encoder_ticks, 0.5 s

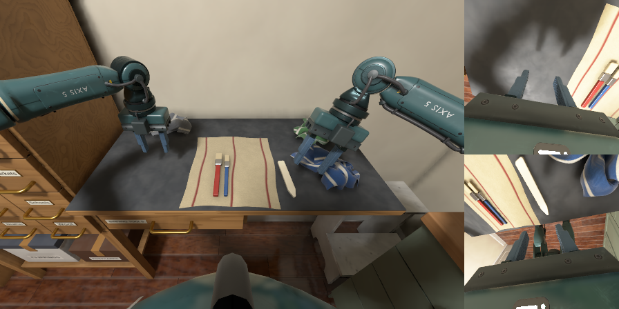R joints 77 51 -67 100 -74 95 -121, 434 -187 971, -18 36 -92, -19 -93 -33, 55. L joints 95 40 -95 83 -86 89 -137, 532 222 938, 0 1 -100, -1 -100 -1, 50. Torso joints 356. Base. Head 0 42. Camera 113 0 1290, 74 0 -67, 0 -100 0
2922,2629,1289,3182,1209,3133,676,55,3131,2500,966,2995,1067,3061,488,50,356,0,0,2048,2049,2527

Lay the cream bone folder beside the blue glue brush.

3074,2546,1142,3156,1137,3149,623,55,3127,2500,965,2997,1065,3056,489,50,360,0,0,2048,2048,2527
